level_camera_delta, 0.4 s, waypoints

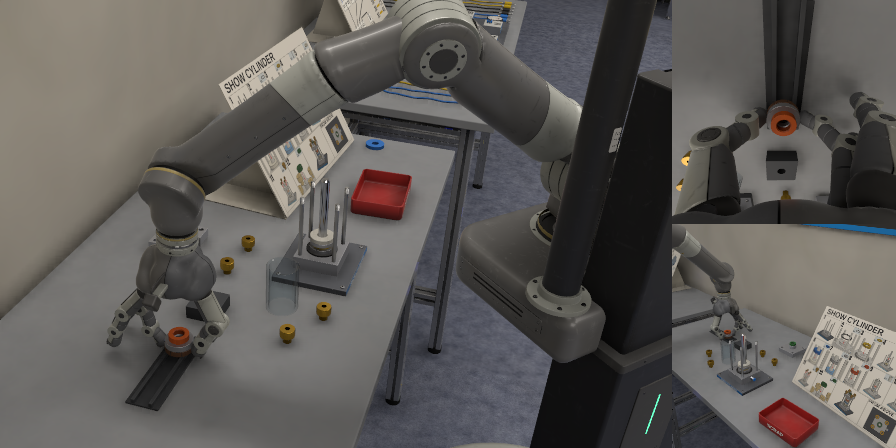R -200 795 955, -4 100 1, -96 -4 28, 40, tips 0 -34 176, 30 94 176, 0 30 178, -30 106 172. Base. Camera 824, 3 51 86, 100 -6 0

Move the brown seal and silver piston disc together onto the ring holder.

R500500500500500500510t500494500i500500500m500504500r500501500 B500500500
